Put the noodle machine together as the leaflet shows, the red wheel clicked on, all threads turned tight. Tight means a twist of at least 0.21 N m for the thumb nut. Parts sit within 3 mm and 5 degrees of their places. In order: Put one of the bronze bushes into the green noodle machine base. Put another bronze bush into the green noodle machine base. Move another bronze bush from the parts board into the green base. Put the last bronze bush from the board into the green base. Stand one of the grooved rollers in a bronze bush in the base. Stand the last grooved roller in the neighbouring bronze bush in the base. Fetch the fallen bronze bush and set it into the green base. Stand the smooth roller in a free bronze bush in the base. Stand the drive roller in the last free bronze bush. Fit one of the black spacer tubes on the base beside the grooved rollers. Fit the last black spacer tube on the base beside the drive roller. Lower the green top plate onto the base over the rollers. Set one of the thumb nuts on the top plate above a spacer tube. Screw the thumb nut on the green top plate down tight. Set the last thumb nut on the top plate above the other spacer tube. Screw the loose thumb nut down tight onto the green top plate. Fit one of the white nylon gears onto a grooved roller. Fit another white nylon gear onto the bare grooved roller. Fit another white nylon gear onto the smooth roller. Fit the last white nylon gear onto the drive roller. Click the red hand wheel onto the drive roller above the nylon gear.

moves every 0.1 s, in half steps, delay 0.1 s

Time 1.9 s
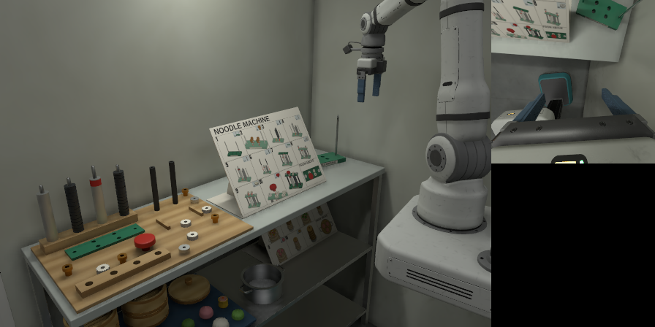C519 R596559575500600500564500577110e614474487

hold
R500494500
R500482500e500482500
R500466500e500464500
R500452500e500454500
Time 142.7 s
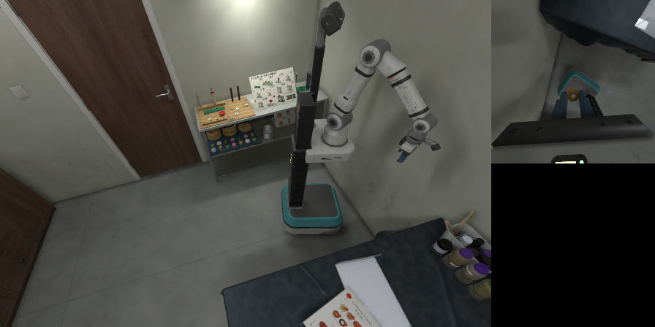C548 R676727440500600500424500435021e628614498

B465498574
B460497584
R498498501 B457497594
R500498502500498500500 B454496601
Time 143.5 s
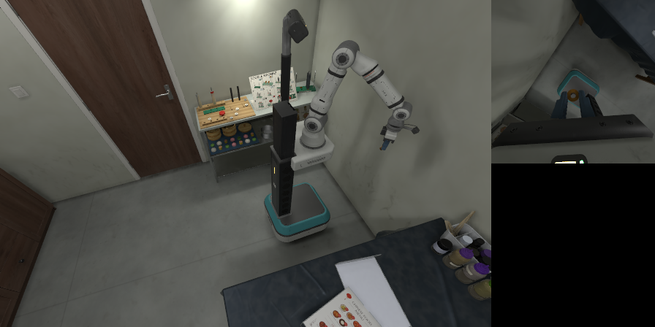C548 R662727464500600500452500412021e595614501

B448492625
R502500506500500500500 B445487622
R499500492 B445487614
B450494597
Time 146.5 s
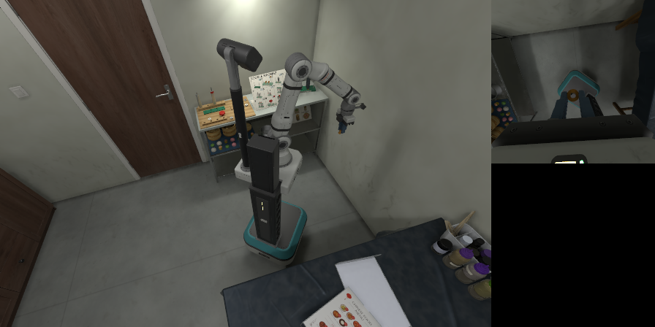C548 R621727503500600501522501403021e547614487

B524501529
R500500503 B528502539
B532502546
B537503551
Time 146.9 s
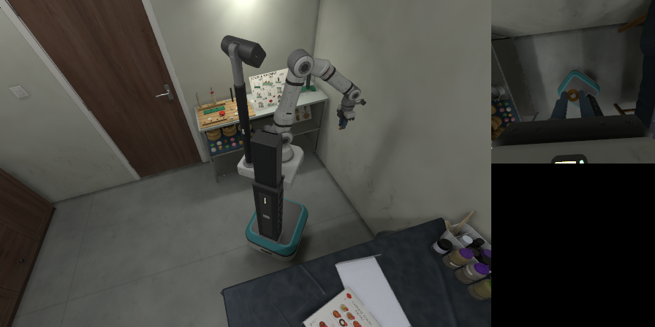C548 R624727516500600500525500403021e551614498

B541504556
R500500503 B544505559
B547505561
B550506561
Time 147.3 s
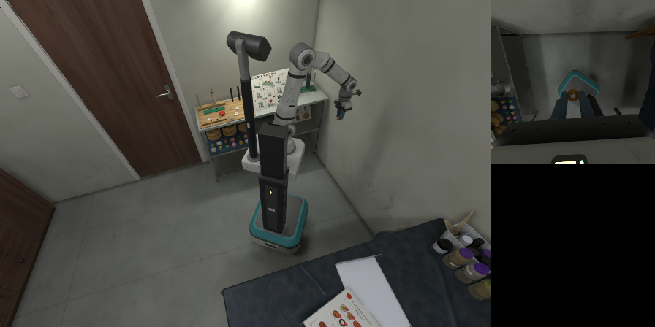C548 R627727541500600500534500406021e555614517

B552507561
B554507561
B556508559
B557509558
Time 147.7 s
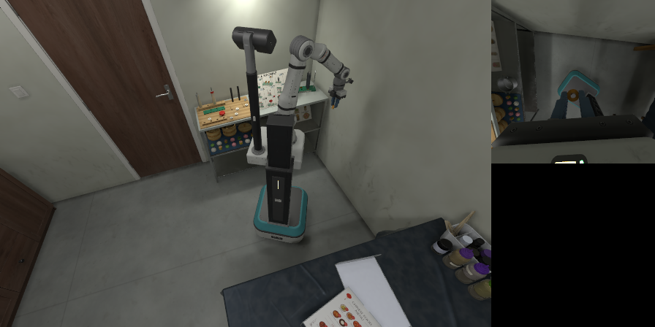C548 R625727575500600500547500412021e558614543

B557509555
B557509552
B557510546
B556509542
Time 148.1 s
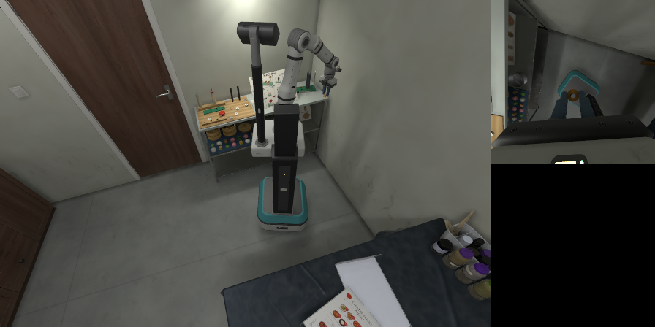C548 R619727612500600501560501420021e557614570

B554509538
B553509536
B550509534
B546509534
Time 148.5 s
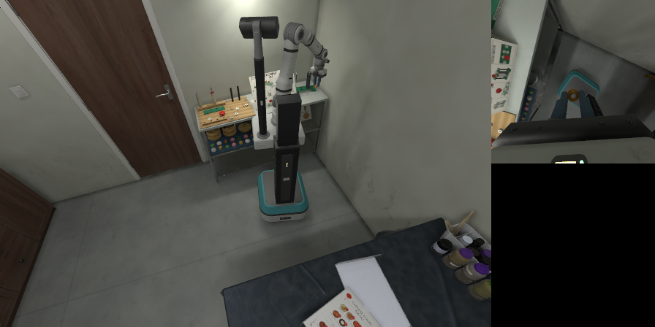C548 R609727646500600500570500428021e553614595

B543510531
B541511528
B538511525
B534511523
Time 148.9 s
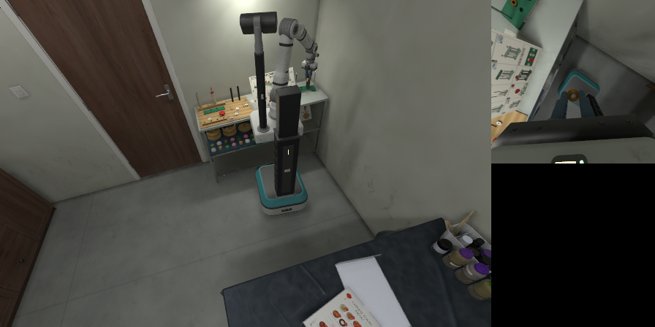C548 R598727672500600500577500436021e548614615

B530511519
R500500498 B526512514
R502500498 B522512510
B517512506
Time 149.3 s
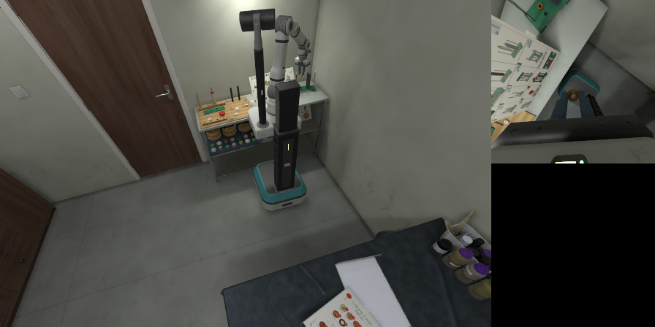C548 R589727689500600500581500442021e544614627

B512512500
R500498498 B508513498
hold
hold
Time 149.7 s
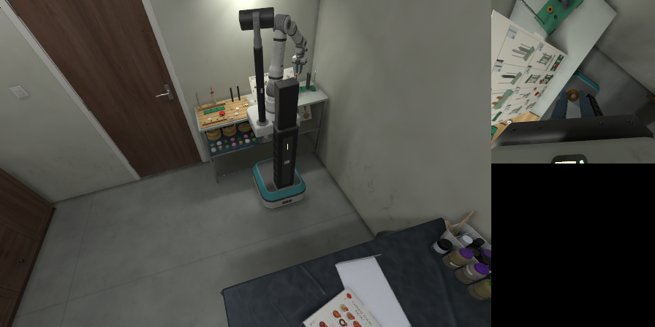C548 R586727694500600500582500443021e543614631

hold
R507518515506494500500 B500500500
R517538537514488497500
R527562558522480496500
